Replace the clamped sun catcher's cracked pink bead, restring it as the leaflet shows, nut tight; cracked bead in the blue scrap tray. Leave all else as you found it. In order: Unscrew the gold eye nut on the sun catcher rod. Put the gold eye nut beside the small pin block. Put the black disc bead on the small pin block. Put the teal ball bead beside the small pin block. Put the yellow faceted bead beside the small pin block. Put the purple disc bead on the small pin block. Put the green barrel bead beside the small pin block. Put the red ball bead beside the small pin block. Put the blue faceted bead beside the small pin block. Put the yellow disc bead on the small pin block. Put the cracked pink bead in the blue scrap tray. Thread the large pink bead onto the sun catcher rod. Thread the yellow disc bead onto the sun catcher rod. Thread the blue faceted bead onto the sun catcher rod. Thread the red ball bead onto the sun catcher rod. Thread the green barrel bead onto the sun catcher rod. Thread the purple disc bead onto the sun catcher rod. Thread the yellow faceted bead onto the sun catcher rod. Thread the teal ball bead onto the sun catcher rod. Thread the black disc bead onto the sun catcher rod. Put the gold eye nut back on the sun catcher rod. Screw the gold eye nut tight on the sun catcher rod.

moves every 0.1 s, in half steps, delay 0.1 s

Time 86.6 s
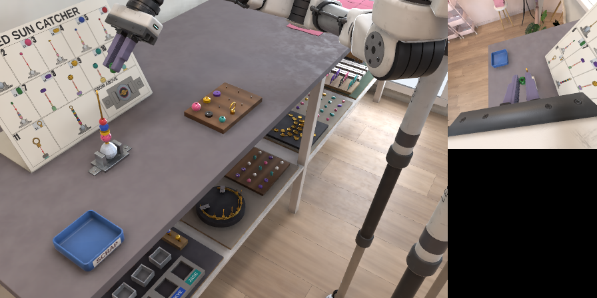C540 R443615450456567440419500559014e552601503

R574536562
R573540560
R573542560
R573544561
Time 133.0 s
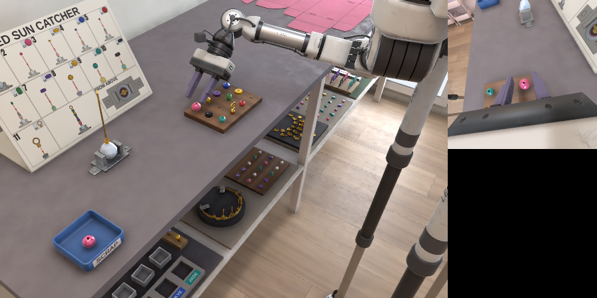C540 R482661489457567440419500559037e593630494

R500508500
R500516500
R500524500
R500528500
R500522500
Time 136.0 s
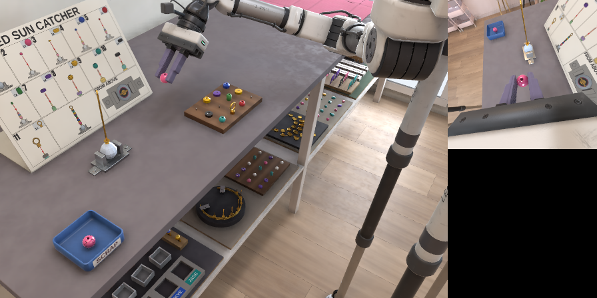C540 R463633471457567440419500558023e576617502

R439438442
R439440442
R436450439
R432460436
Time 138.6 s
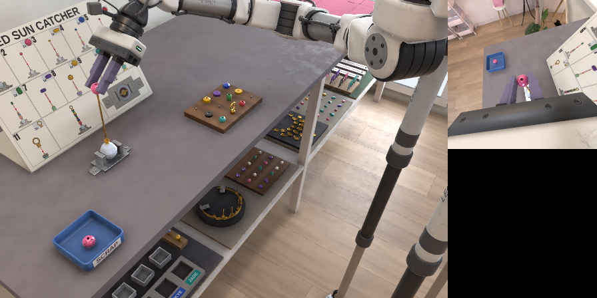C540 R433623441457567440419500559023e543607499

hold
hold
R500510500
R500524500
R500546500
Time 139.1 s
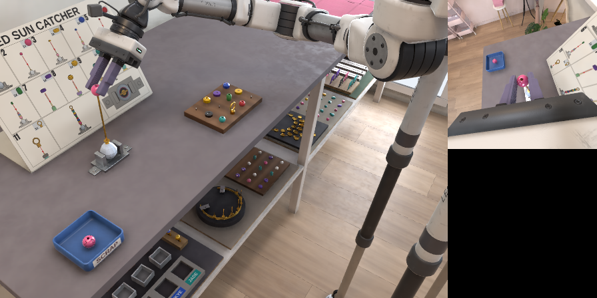C540 R433625441457567440419500558023e543607498

R500566500
R500578500
R499582502
R499576502
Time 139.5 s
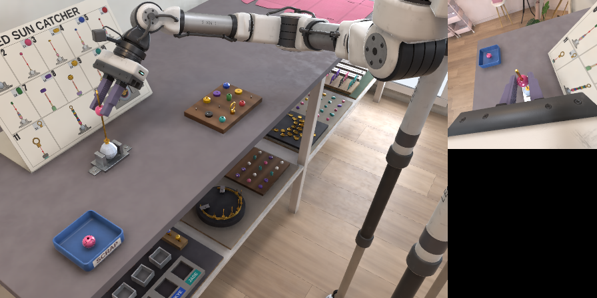C540 R432640441457567439419500558023e545614497

R500566500
R500552500
R500536500
R500524500
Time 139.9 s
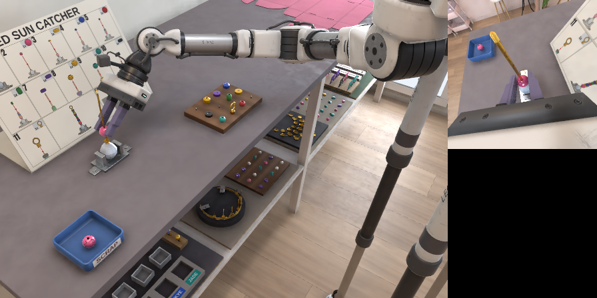C540 R432653441457567439419500559023e547621494

R500514500502500501514
R500506500
R500502500
hold
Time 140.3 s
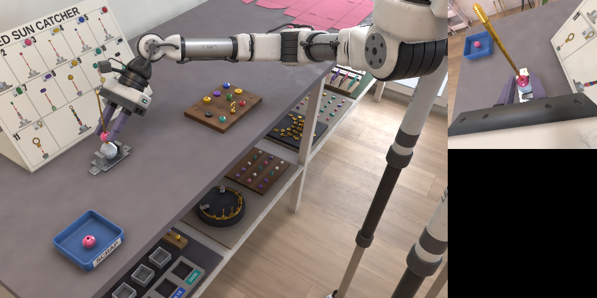C540 R432656441456567440419500559036e547623494

hold
hold
R507498511
R517496525
R533492542e535506509
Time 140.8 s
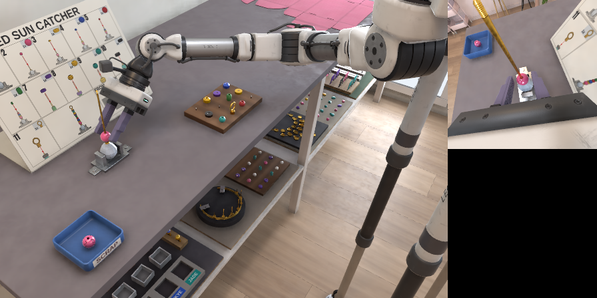C540 R433655442456567440419500558037e548623494

R547490557
R559492565
R566496568
R573498568
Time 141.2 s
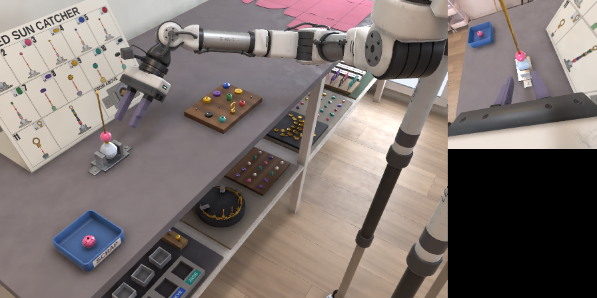C540 R444654455456567440419499559037e558624497

R577498567
R581498566
R581500566
R580500566
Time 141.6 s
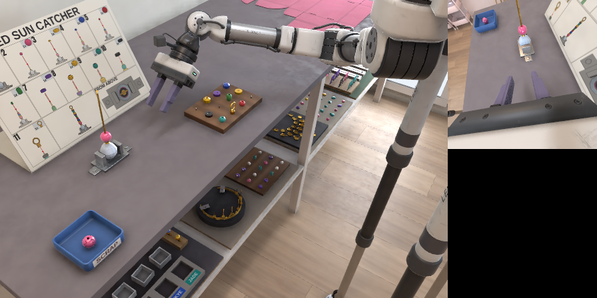C540 R461653470456567440419499559037e575625499

R580500566
R581500566
R581500566498500499497
R581500568
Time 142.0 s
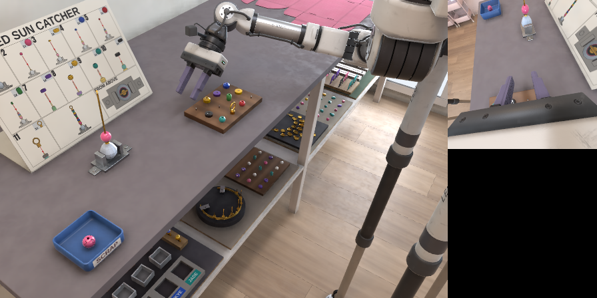C540 R479653485456567440419499559037e591625497

R579500568
R580500566501498498500
R580502566
R576506563
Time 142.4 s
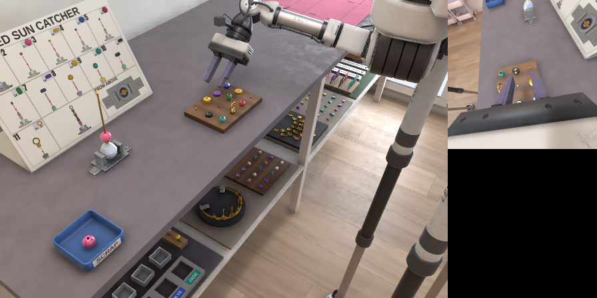C540 R497653500456567440419500559034e602624495

R569512558
R551524544
R533534528
R520532515
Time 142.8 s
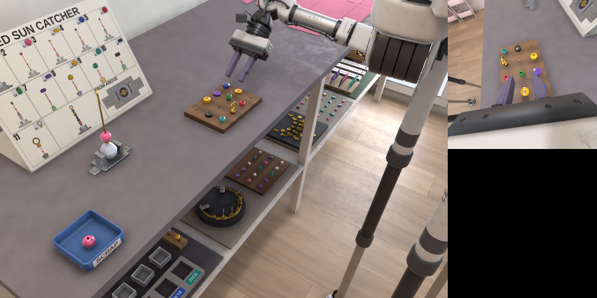C540 R510657511457567440419500558034e609623494

R510522508
R503512503
hold
hold
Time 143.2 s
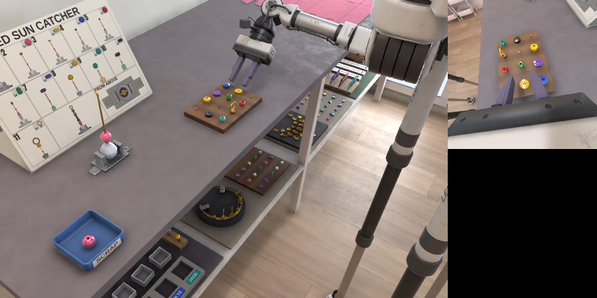C540 R512661513457567440419500558034e609624493

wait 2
R498508499
R499516497
R501524498
R501526498
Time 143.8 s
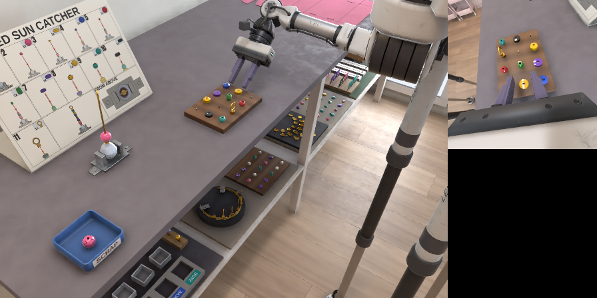C540 R512663512457567440419500558034e609625492

R500520500
R500514500
hold
hold
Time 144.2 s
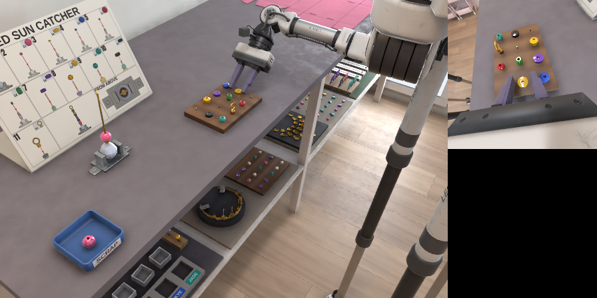C540 R512667512457567440419500558034e609626491

R500500500500500500466
hold
hold
hold
hold
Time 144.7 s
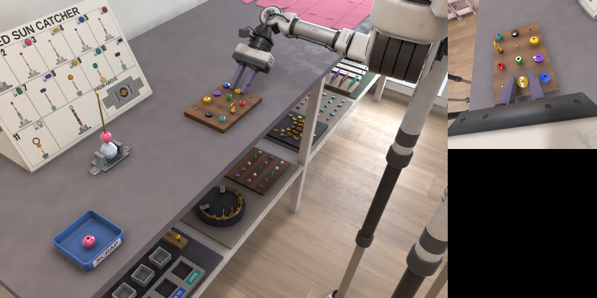C540 R512668512457567440419500558021e609627491

hold
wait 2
R500488500
R500470500
R496446494
